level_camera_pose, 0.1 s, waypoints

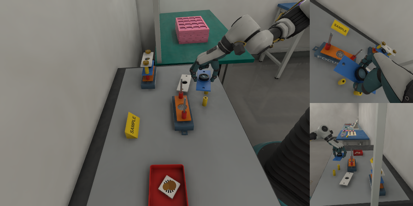R 179 401 580, 0 100 0, -97 0 24, 51, tips 15 14 124, 24 80 125, 7 80 125, -10 42 56, -22 42 51. Base. Camera 538, -5 67 74, 100 7 0
R545600395500600500403500524051t500500500i500500500m500500500r500500500l500500500 B500500500

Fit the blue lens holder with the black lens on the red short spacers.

R530592384500600500402500518037t501515498i499492499m500492498r500501500l501500500
